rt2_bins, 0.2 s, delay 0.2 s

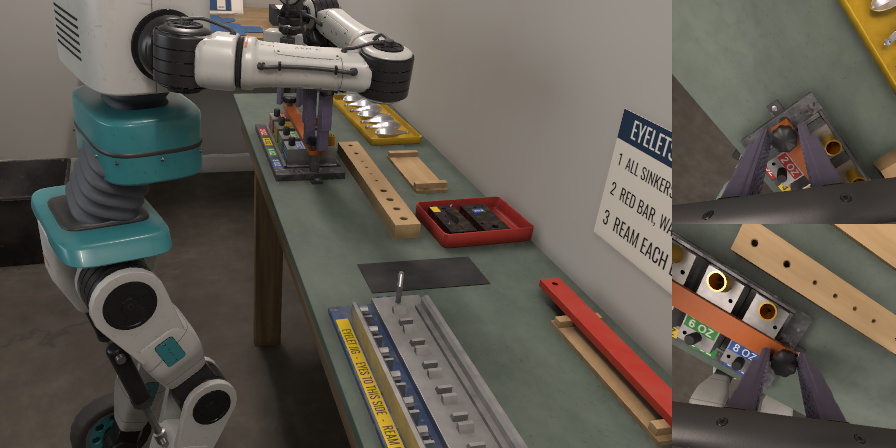R 388 -85 82, 0 1 -100, 7 -100 -1, 38. L 485 202 81, 0 0 -100, 69 -72 0, 38. Base. Camera -329 -1246 566, 50 74 -44, 84 -53 6

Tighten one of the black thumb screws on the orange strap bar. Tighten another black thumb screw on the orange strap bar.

0 128 128 128 127 128 156 180 128 128 128 128 128 156 179 128 128 128
